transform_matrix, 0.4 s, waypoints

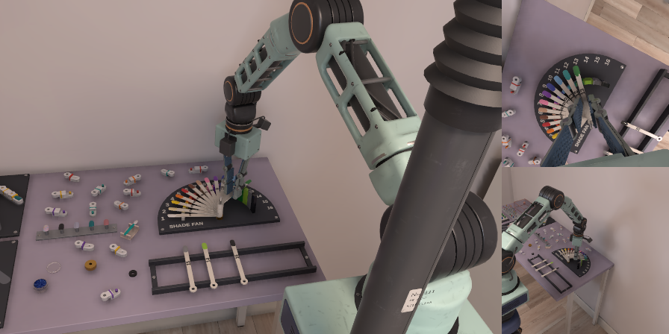R 595 116 856, 0 1 -100, -76 -65 0, 16. Base. Camera -345 382 1626, 77 -25 -58, -25 -96 9
matrix: 0.646 -0.763 -0.001 0.595 -0.763 -0.646 0.006 0.116 -0.005 -0.003 -1.000 0.856; gripper: 0.016
base: 0.000 0.000 0.000

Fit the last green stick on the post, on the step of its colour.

matrix: 0.646 -0.763 -0.002 0.592 -0.763 -0.646 0.006 0.118 -0.006 -0.003 -1.000 0.868; gripper: 0.015
